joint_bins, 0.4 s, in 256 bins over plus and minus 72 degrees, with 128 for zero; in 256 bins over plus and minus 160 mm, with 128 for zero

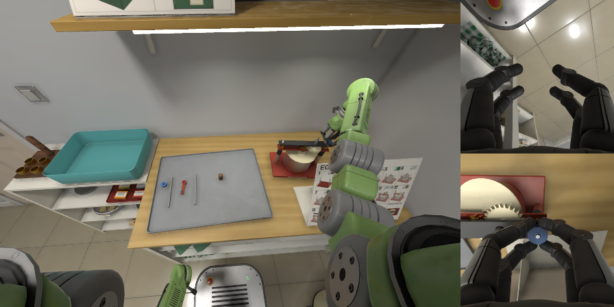R joints 31 56 24 26 49 -133 112, 608 -514 1065, 0 0 -100, -7 -100 0, 3, tips 19 -9 146, 18 10 146, -18 10 146, -18 -8 146. L joints -2 -18 -12 73 146 58 146, 130 255 546, -9 24 -97, -83 51 21, 40, tips 18 28 147, 18 -28 147, -18 -28 147, -18 28 147. Torso joints 775. Base. Camera 108 -7 1617, 64 -4 -77, -7 -100 0

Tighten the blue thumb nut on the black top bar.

128 128 136 115 123 136 209 5 128 128 128 128 128 128 128 128 128 128 128 128 128 129 128 126 128 127 129 80 128 128 128 128 128 128 128 128 128 128 128 128 130 128 128 128
